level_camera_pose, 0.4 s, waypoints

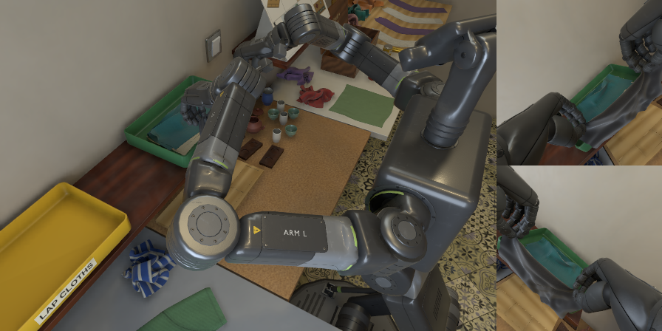R -14 556 856, -19 98 4, -92 -19 33, 0, tips 15 44 122, 21 57 125, 3 54 125, -12 50 122, -28 53 109. L -106 556 698, -13 98 15, 74 19 -64, 0, tips 16 -43 123, 21 -56 125, 4 -55 124, -13 -51 122, -28 -53 109. Base. Camera 1047, 0 72 70, 100 0 0
R496639464481598504408481533000t500500500i500500500m500500500r500500500l500500500 L473639424487598515574519436000t500500500i500500500m500500500r500500500l500500500 B500500500

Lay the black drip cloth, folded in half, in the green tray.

R467651480497600498406498533000t501510496i499492497m500497499 L444651441500600503575502434000t501488495i500509497m500501500r500499500
